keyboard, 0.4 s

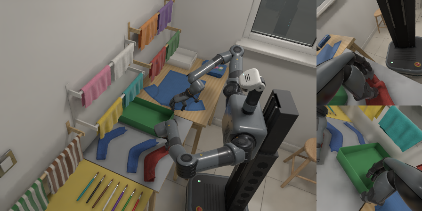R 212 1214 1264, 0 100 0, -100 0 6, 40, tips 17 19 123, 26 75 124, 6 75 124, -15 75 121. L 168 1320 1030, -8 100 -6, -78 -10 -62, 48, tips 17 -15 124, 26 -79 125, 6 -79 124, -15 -79 121. Base. Camera 1346, 5 68 73, 100 -7 0

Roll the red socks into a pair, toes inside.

L> f4 index 0 1 0 middle 0 1 0
